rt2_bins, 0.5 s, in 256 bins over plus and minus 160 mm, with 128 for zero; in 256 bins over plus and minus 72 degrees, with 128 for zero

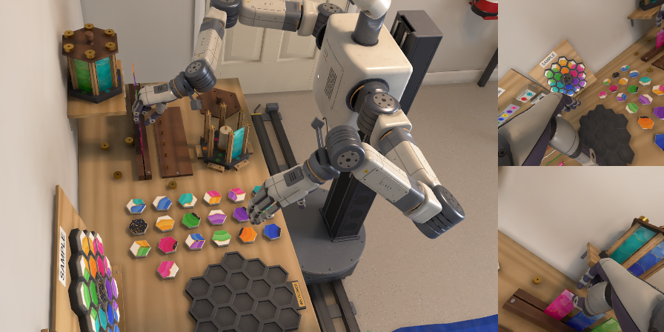R 693 17 145, 37 0 -93, 93 -1 37, 4, tips 15 33 125, 16 61 125, 7 44 74, -10 40 67, -21 39 60. L 429 499 307, 0 0 -100, -100 0 0, 96, tips 15 12 123, 21 -106 124, 4 -106 125, -13 -107 122, -28 -104 102. Base. Camera 732 1134 1197, -22 -64 -74, -97 21 11

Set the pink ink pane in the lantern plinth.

0 131 127 123 128 132 127 243 128 128 128 128 128 128 128 128 128 128 128 128 128 128 128 128 128 128 128 128 128 0 128 128 128 128 128 128 128 128 128 128 128 128 128 128 128 128 128 128
